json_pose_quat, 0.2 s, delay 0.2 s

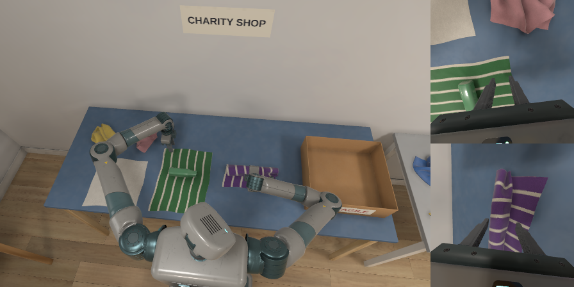R 557 -188 888, 55 0 -84, -84 0 -55, 77. L 685 289 903, 0 0 -100, 100 0 0, 39. Base. Camera -100 -79 2245, 53 7 -85, 11 -99 -2
{"right": {"position": [0.557, -0.188, 0.888], "rotation": [0.201, -0.679, 0.676, -0.204], "gripper": 0.077}, "left": {"position": [0.685, 0.289, 0.903], "rotation": [0.000, 0.706, 0.708, 0.003], "gripper": 0.039}, "base": [0.000, 0.000, 0.000]}

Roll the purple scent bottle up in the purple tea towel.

{"right": {"position": [0.566, -0.188, 0.894], "rotation": [0.109, -0.700, 0.698, -0.110], "gripper": 0.080}, "left": {"position": [0.684, 0.289, 0.903]}}
